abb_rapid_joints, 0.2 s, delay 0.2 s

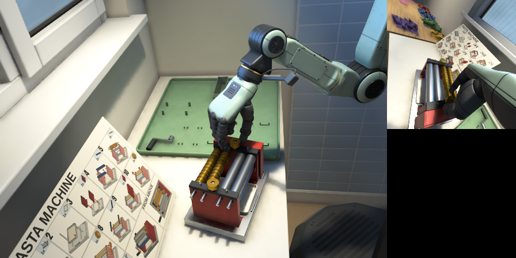R joints -72 7 121 9 -92 -11, 187 484 158, 0 0 -100, 6 100 0, 20, tips 18 27 149, 21 80 149, 8 52 89, -14 48 80. Torso joints 689. Base. Camera -366 913 720, 70 -40 -59, -56 -82 -11
MoveAbsJ [-71.9,7.4,120.9,8.7,-92.3,-11.3], vmax, fine, tool0;
g_MoveTo 19.8;
Set_thumb [17.6,27.4,148.9];
Set_index [20.6,80.1,149.5];
Set_middle [7.9,52.4,89.5];
Set_ring [-13.5,48.3,79.6];
Set_torso [689.0];
Set_base [0.0,0.0,0.0];

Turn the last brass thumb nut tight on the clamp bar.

MoveAbsJ [-71.6,4.0,125.2,9.0,-93.1,-11.3], vmax, fine, tool0;
g_MoveTo 13.6;
Set_thumb [21.0,33.1,148.1];
Set_index [20.3,80.3,149.7];
Set_middle [8.3,51.8,89.3];
Set_ring [-13.5,48.3,79.7];
